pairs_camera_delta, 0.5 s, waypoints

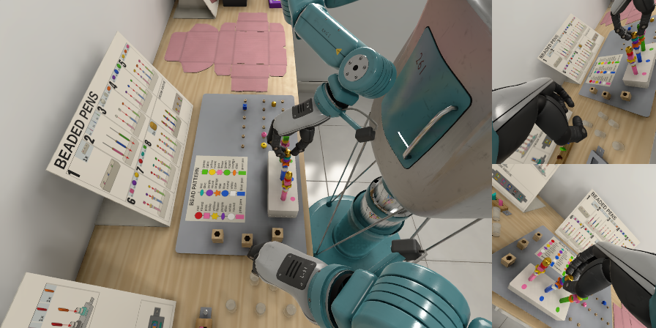R 92 -29 598, 2 55 83, -100 -5 5, 11, tips 15 33 124, 24 59 125, 7 59 125. L 52 175 420, 1 55 84, 85 44 -30, 13, tips 17 -27 106, 17 -66 107, 6 -44 74. Base. Camera 660, -1 -55 -84

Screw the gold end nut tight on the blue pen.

R: position x=+0 y=+0 z=+1 rotation rx=-0.2 ry=-32.5 rz=-49.9 grip=+6 thumb thumb_x=+0 thumb_y=-2 thumb_z=+0 index index_x=+0 index_y=+3 index_z=+0 middle middle_x=+0 middle_y=+4 middle_z=+0 | L: position x=+0 y=+0 z=+0 grip=+1 thumb thumb_x=+0 thumb_y=+0 thumb_z=+0 index index_x=+0 index_y=+0 index_z=+0 middle middle_x=+0 middle_y=+0 middle_z=-1 | base forward=+0 left=+0 turn_left=+0.0
